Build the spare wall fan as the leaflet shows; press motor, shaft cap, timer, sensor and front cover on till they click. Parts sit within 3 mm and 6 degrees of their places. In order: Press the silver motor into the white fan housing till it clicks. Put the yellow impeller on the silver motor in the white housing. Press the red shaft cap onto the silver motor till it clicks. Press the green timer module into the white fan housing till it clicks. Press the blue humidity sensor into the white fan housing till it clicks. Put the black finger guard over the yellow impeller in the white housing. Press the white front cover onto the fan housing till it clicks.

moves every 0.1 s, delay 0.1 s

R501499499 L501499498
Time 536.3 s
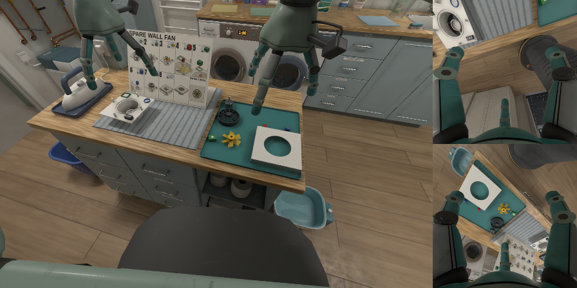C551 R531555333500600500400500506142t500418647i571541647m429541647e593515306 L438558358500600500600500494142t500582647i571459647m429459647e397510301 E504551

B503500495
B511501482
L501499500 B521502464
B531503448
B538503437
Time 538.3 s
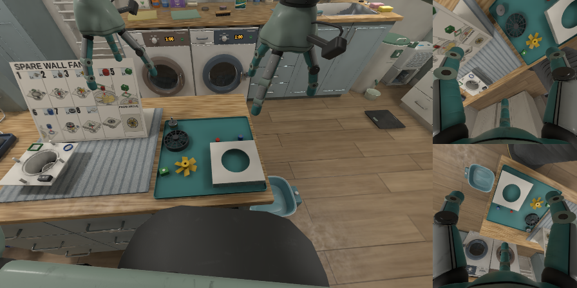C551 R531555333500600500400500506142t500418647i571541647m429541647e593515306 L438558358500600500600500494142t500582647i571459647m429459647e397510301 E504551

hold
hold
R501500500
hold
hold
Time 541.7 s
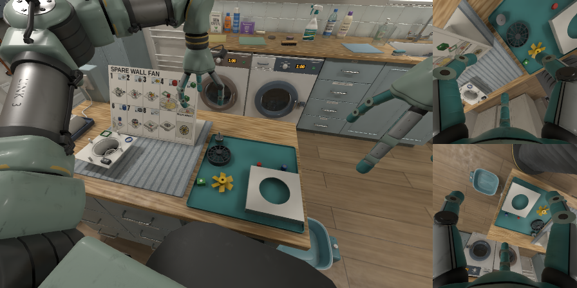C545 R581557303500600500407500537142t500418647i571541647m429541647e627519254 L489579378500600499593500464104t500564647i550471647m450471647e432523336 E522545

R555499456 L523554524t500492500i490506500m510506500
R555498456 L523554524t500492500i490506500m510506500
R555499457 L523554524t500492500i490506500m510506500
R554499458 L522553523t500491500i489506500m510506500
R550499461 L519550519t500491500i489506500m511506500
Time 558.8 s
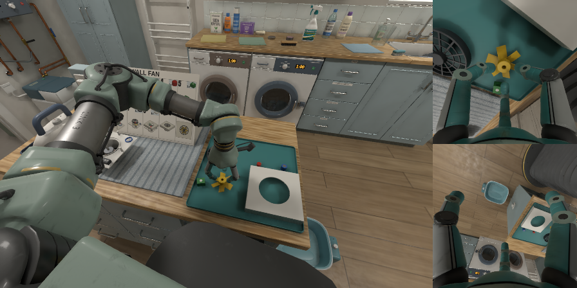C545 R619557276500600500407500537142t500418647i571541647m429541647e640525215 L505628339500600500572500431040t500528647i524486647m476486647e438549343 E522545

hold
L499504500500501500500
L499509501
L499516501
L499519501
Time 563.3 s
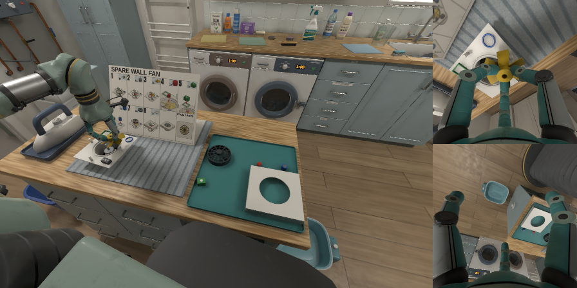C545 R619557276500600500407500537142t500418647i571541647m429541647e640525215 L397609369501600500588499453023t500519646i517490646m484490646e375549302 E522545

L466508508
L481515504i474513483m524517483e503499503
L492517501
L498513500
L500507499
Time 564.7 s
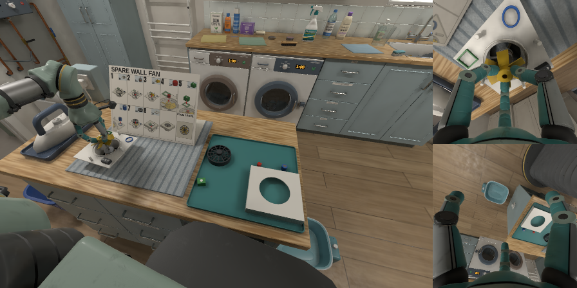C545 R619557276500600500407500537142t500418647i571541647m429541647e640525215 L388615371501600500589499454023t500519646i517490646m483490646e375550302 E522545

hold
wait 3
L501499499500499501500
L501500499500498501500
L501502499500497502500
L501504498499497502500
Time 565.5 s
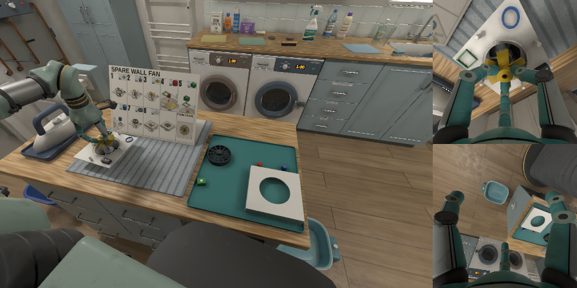C545 R619557276500600500407500537142t500418647i571541647m429541647e640525215 L389616371500600500590500456023t500519646i517490646m483490646e375550302 E522545

L501505498499497502500
L501506499i475514484
L500506499
L500506499
L500505498
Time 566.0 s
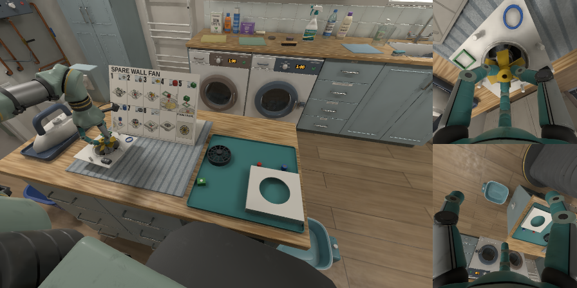C545 R619557276500600500407500537142t500418647i571541647m429541647e640525215 L389619371498600499591501458023t500519646i517490646m483490646e376550303 E522545

L500505499
L501505499
L500506499
L500506498
L500506498
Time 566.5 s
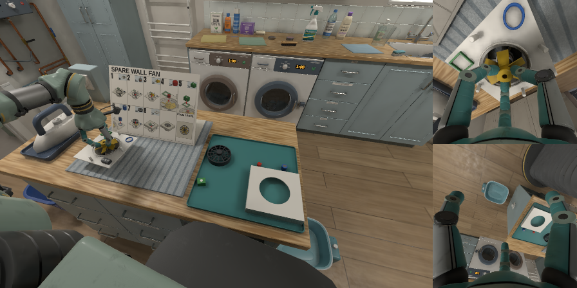C545 R619557276500600500407500537142t500418647i571541647m429541647e640525215 L389622371498600499591501458023t500519646i517490646m483490646e376551303 E522545

L500505498
L501505499
L501506499
L501506499
L500505499
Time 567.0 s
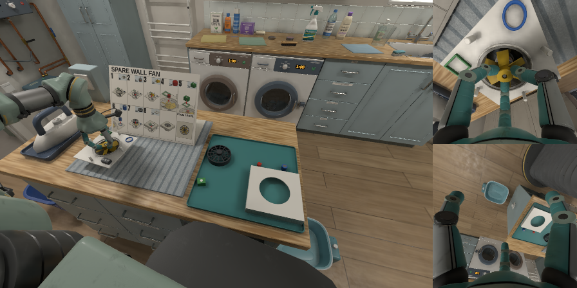C545 R619557276500600500407500537142t500418647i571541647m429541647e640525215 L389625371498600499591501458023t500519646i517490646m483490646e376551304 E522545

L500503499
L500502498
hold
hold
L500498499
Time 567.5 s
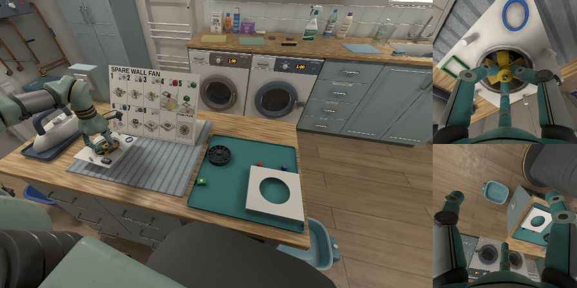C545 R619557276500600500407500537142t500418647i571541647m429541647e640525215 L389626371498600499591501458023t500519646i517490646m483490646e376552304 E522545

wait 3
Lt500490496i487508494m513509493
Lt500501500i499500500m501500500
Lt500501500i501499500m499499500
Lt500502500i502498500m498499500
Lt500503499i503498499m497499499
Lm497499499
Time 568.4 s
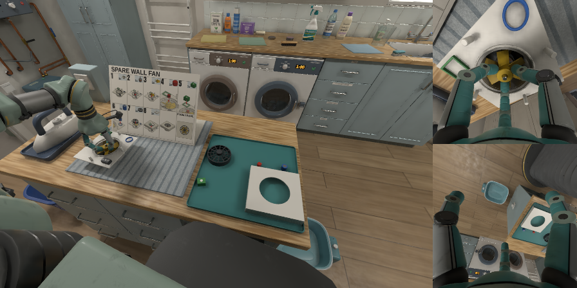C545 R619557276500600500407500537142t500418647i571541647m429541647e640525215 L389626371498600499591501458029t500522646i519489646m481489647e376552304 E522545

Lt500502500m498499500
Lt500502501i501499501m498498501
L500494499i501499501
L500486499
L502473498t500501500i501500500
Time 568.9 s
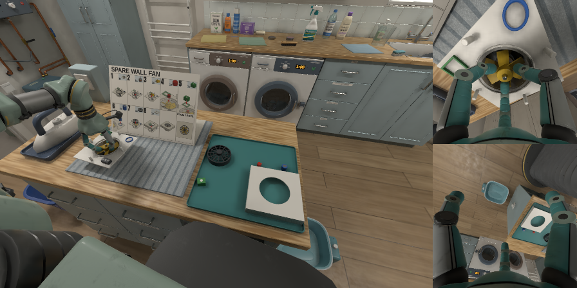C545 R619557276500600500407500537142t500418647i571541647m429541647e640525215 L389625371498600499591501458035t500526647i522487646m478487647e376551304 E522545

L506460498m499500500
L518459497t500495500i496503500m504503500
L535471496500502500500t500495500i496502500
L551486495500503500500t500495500i496502500
L562497494500504500500t500495498i493504497m507504497
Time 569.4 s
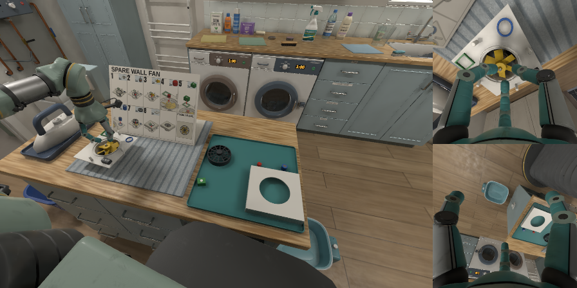C545 R619557276500600500407500537142t500418647i571541647m429541647e640525215 L398613371498600499590502457027t500521646i519489646m481489647e377549304 E522545

L567502493500504500500t500499500i499500500m502501499e516490520
L568504493500505500500m500499500e520488524
L568504493500505499500i502499501
L568505493500504499500i501500501
L568505492500504499500
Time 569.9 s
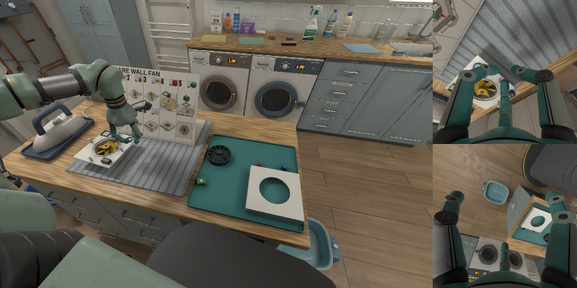C545 R619557276500600500407500537142t500418647i571541647m429541647e640525215 L425615369498600499587502451025t500520646i518490646m483490646e384545313 E522545

L568505493500504499500
L568504493500505499500
L568505493500505499500
L568505493500505499500
L568505493500504499500
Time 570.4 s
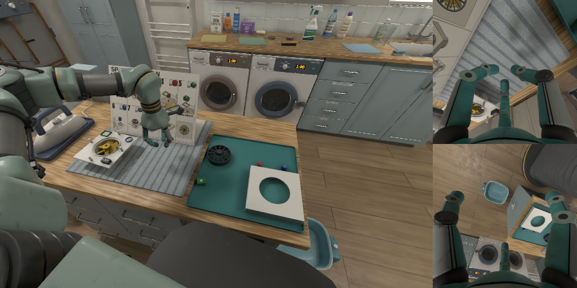C545 R619557276500600500407500537142t500418647i571541647m429541647e640525215 L453617367498600499584501446025t500520646i518490647m483490646e398543326 E522545

L568505492500504499500
L568504493501504499500
L568504493501505499500
L568504493501505499500
L568505493500505499500
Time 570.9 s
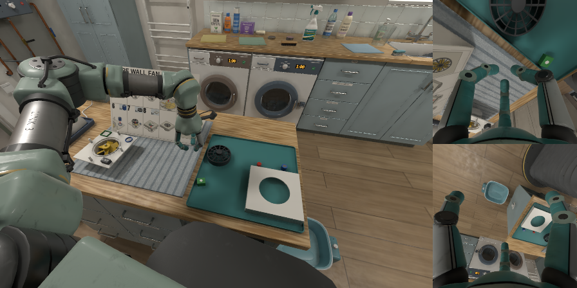C545 R619557276500600500407500537142t500418647i571541647m429541647e640525215 L482620364498600500580501441025t500520646i518490647m483490646e419544338 E522545

L567505493500504499500
L567505494500504499500
L567505493500504499500
L568505493500504499500
L567505493500505499500
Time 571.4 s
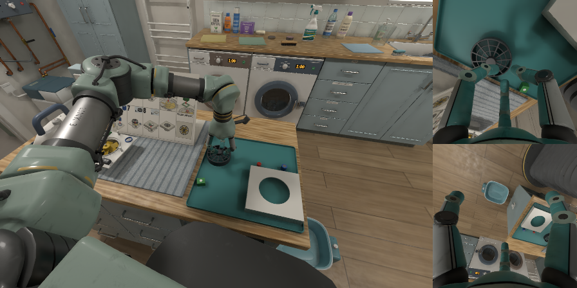C545 R619557276500600500407500537142t500418647i571541647m429541647e640525214 L510622362499600500577501436025t500520646i518490647m483490646e444546344 E522545

L567505493501505499500
L567504494501505499500
L561505494501504499500
L553506495
L538507496500502499500
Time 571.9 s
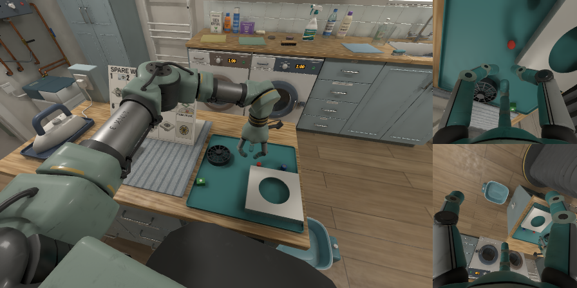C545 R618557276500600500407500537142t500418647i571541647m429541647e639525214 L536625361499600500573500431025t500520646i518490647m483490646e470549343 E522545

L522508497
L509507498
L502505499
hold
hold
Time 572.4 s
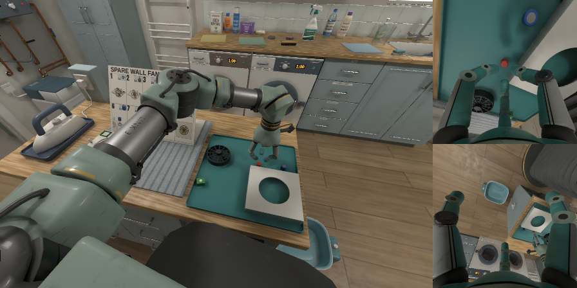C545 R618557276500600500407500537142t500418647i571541647m429541647e639525215 L543628360500600500572500430025t500520646i518490647m483490646e476552341 E522545

L498500499
hold
hold
hold
hold
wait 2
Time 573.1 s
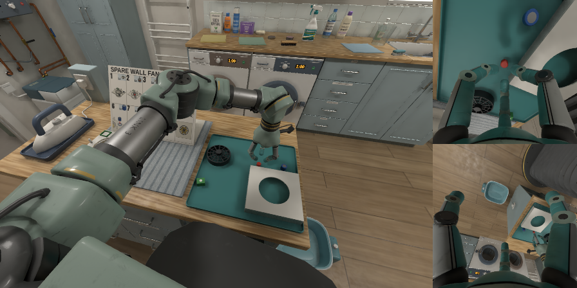C545 R618557276500600500407500537142t500418647i571541647m429541647e639525215 L542628360500600500572500431025t500520646i518490647m483490646e476552341 E522545

L497499499
hold
hold
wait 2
L499503500t500502500i501499500m498499500
L499508501
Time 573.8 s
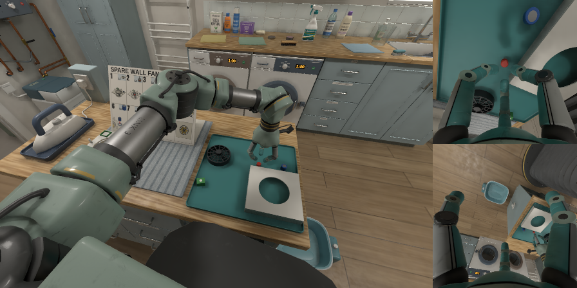C545 R618557276500600500407500537142t500418647i571541647m429541647e639525215 L542628360500600500572500431025t500521646i518490647m482489646e476552341 E522545

L499515501
L499518501m499500500
L499519500
L499518500
L499514499
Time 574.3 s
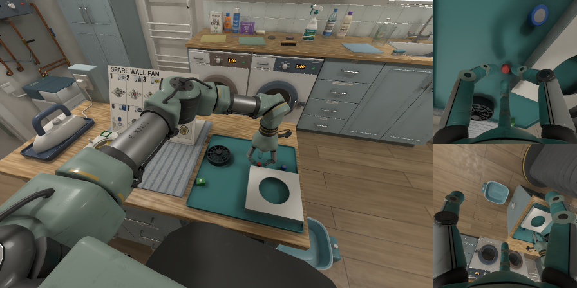C545 R618557276500600500407500537142t500418647i571541647m429541647e639525215 L542636361500600500572500430028t500522646i519489647m481489646e477557341 E522545

L499509499
L499505499
hold
hold
Lt500496500i496502500m503502500
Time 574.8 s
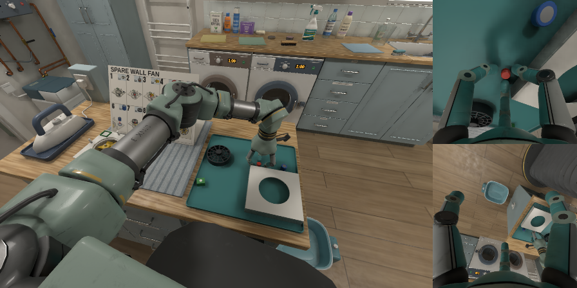C545 R618557276500600500407500537142t500418647i571541647m429541647e639525215 L542639361500600500572500431028t500522646i519489647m481489646e477559341 E522545

Lt500495500i495503500m504502500
Lt500495500m504502500
Lt500495500i495503500m504502500
Lt500495500i495503500m504502500
Lt500495500i495503500m504502500
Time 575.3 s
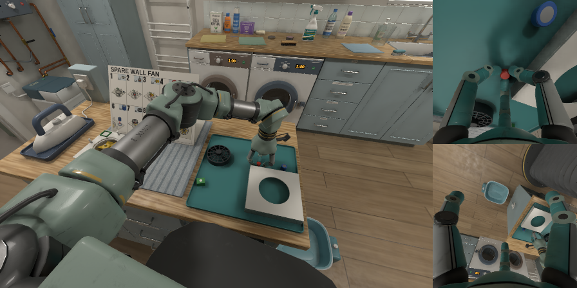C545 R618557276500600500407500537142t500418647i571541647m429541647e639525215 L542639361500600500572500431016t500515647i513492647m485491647e477559341 E522545

Lt500497498i495503497m504503498
Lt500491495i487507492m512508493
Lt500485491i480512486m520512487
Lt500483491i480512486m521512486
L499496499t500484491
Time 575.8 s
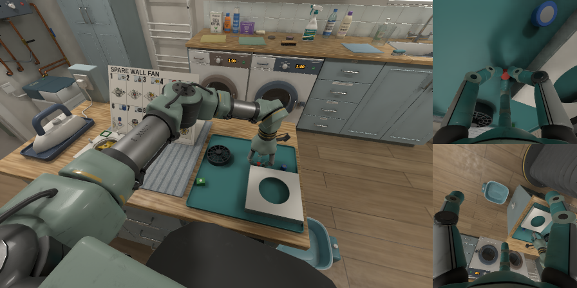C545 R618557276500600500407500537142t500418647i571541647m429541647e639525215 L542639361500600500572500431012t500514646i510494646m487492646e477559341 E522545

L498486499
L496474499
L484467501
L469468502500499500500
L450476503500497500500
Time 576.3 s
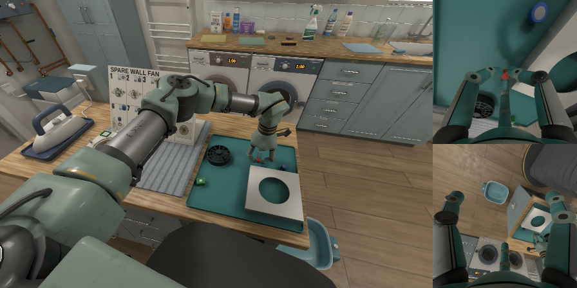C545 R618557276500600500407500537142t500418647i571541647m429541647e639525215 L538630361500600500572500431012t500514646i510494646m487492646e472553342 E522545

L438484504500496500500
L431490504500495500500
L429492505500495500500
L429492504500495500500
L429492505500496501500i482511488
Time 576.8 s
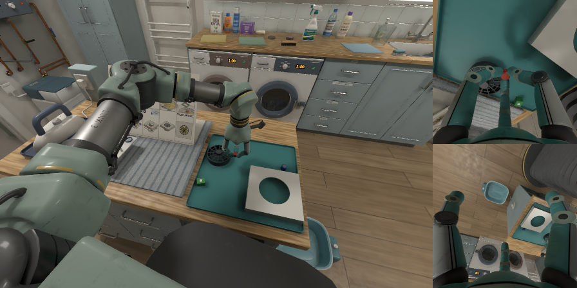C545 R618557276500600500407500537142t500418647i571541647m429541647e640525214 L512625363501600501576500435012t500514646i510494646m487492646e446548344 E522545

L429492504499496501500
L429493505499496501500
L429493504500495500500
L429493504500495500500
L429492505500495500500
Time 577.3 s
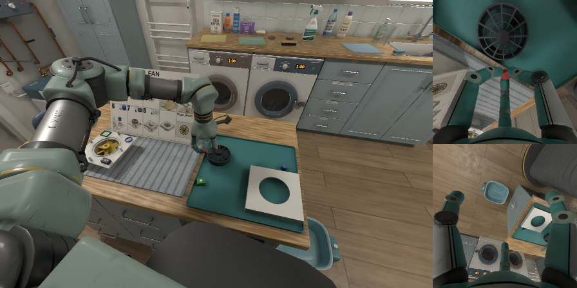C545 R619557276500600500407500537142t500418647i571541647m429541647e640525214 L483623365500600501580500440012t500514646i511494646m487492646e420545338 E522545

L429492505500496500500
L429493505500496500500
L430493504500496500500
L430493504500495501500
L430493504500495501500
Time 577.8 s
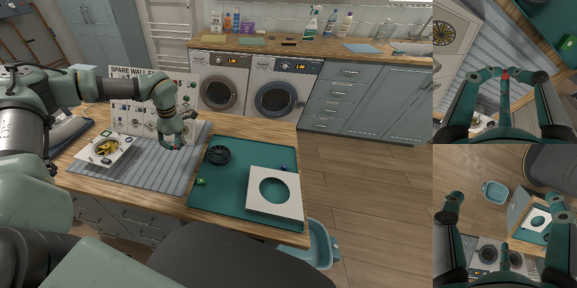C545 R619557276500600500407500537142t500418647i571541647m429541647e640525215 L454620367501600501584500445012t500514646i511494646m487492646e398545326 E522545

L430492505500495501500
L429492504500495500500
L430492505500495500500
L430493504500496500500
L430493504500496501500
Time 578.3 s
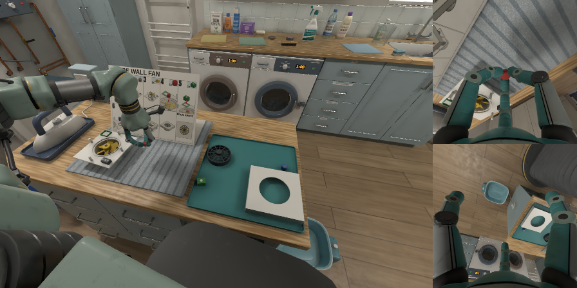C545 R619557276500600500407500537142t500418647i571541647m429541647e640525215 L426617369501600501587500451012t500514646i511494646m487492646e383547313 E522545

L430493504500496501500
L430492504500495501500
L432493504500495501500i482510488m520513486
L439494504500496501500
L449497503500497501500
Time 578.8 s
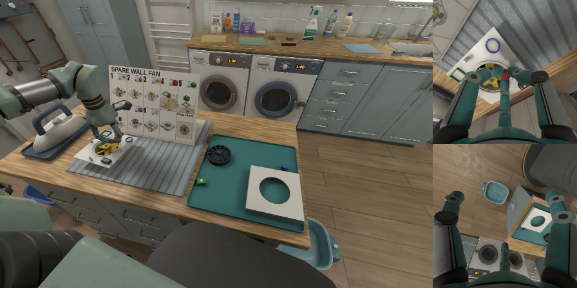C545 R619557276500600500407500537142t500418647i571541647m429541647e640525215 L397615371500600500590500457012t500514646i511494646m487493646e376550303 E522545

L466501501500498500500
L481504500
L493505499
L498504499
hold
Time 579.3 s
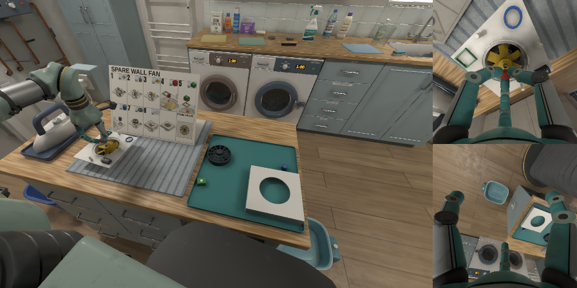C545 R619557276500600500407500537142t500418647i571541647m429541647e640525215 L388617371500600500591500459012t500514646i511494646m487493646e375551302 E522545

hold
hold
hold
hold
L501498499
L502498499
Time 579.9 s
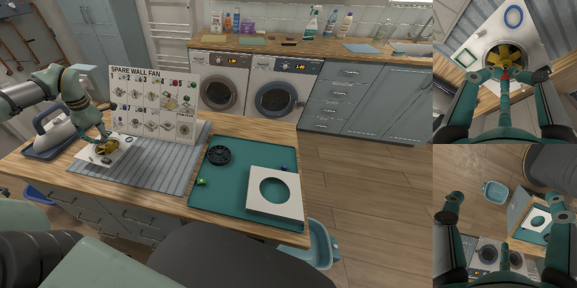C545 R619557276500600500407500537142t500418647i571541647m429541647e640525215 L388617371500600500591500459012t500514646i511494646m487493646e375551302 E522545

hold
hold
hold
Li482509489
hold
hold
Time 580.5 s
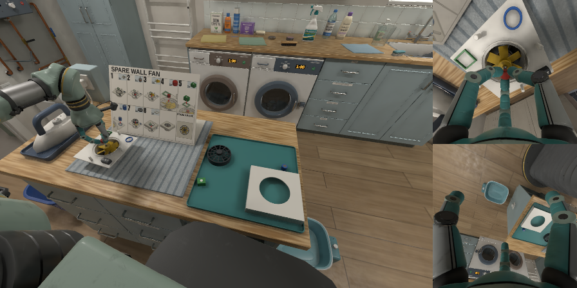C545 R619557276500600500407500537142t500418647i571541647m429541647e640525215 L389617371500600500591500459012t500514646i510494646m487493646e375551302 E522545

hold
L501500499
L501502499
L501504499
L500505499
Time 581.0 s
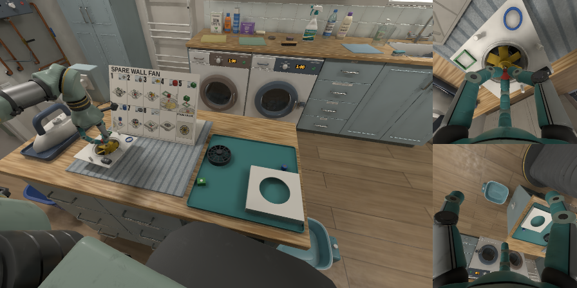C545 R619557276500600500407500537142t500418647i571541647m429541647e640525215 L389618371500600500591500459012t500514646i510494646m486493646e375551302 E522545

L500506499
L500506499
L501506499
L500506499
L500506499
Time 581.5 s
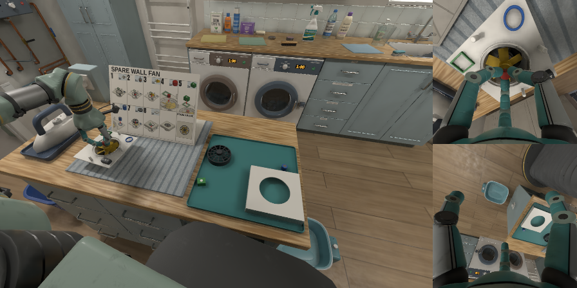C545 R619557276500600500407500537142t500418647i571541647m429541647e640525215 L389621371500600500591500459012t500514646i510494646m486493646e375552302 E522545

L500506498
L501505498
L501505498
L500505498
L500505498
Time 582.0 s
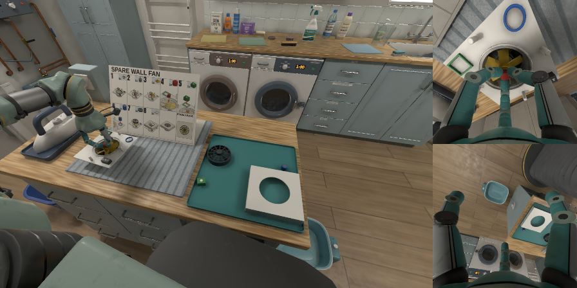C545 R619557276500600500407500537142t500418647i571541647m429541647e640525215 L389623372500600501591500459011t500513645i510493646m486493646e375552303 E522545

Lt499485492i483511489m521512486
hold
hold
L500505498
L500506498
Lt499485492i484511490
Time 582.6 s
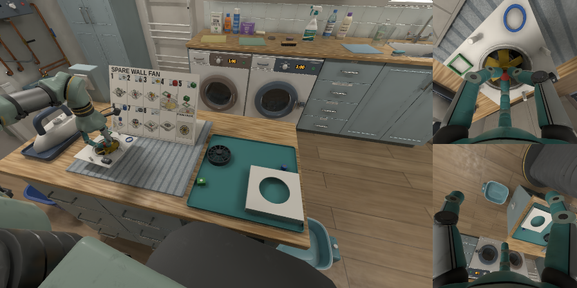C545 R619557276500600500407500537142t500418647i571541647m429541647e640525216 L389623372500600501591500459011t500513645i510493645m486493645e375552303 E522545

L499507498t499485492
Lt499485492
Lt499485492
Li481512487m520511488
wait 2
L499502498
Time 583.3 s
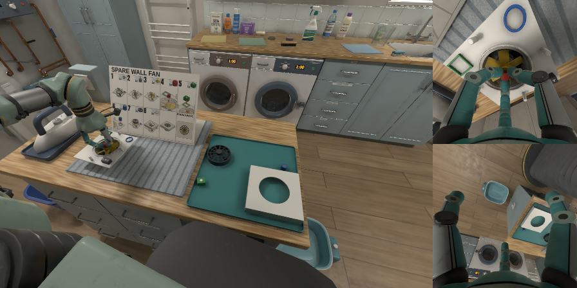C545 R619557277500600500407500537142t500418647i571541647m429541647e640525216 L389623372500600501591500459011t500513645i510493645m486493645e375552304 E522545

L499499498t500489494i486509491m516508492
Lt500496498i495503497m506503497
L500499498t500501500i500499500m499500500
Lt500502500i501499500m498499500
Lt500503500i502499500m498499500
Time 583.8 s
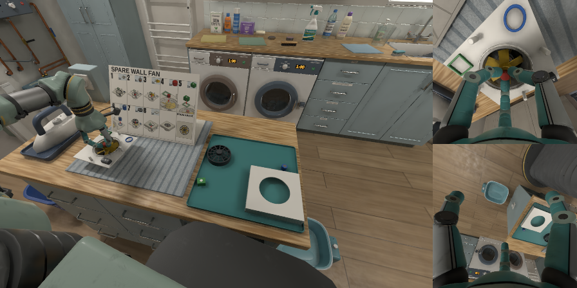C545 R619557276500600500407500537142t500418647i571541647m429541647e640525215 L389623372500600500591500459015t500515646i511492646m484492646e375552303 E522545

Lt500503500i502499500m498499500
Li502499500
Lm500500499
L500497498t500501500i503498500m501500500
L500495498t500502501i504499501m500499501
L500493498i504499501m499499501
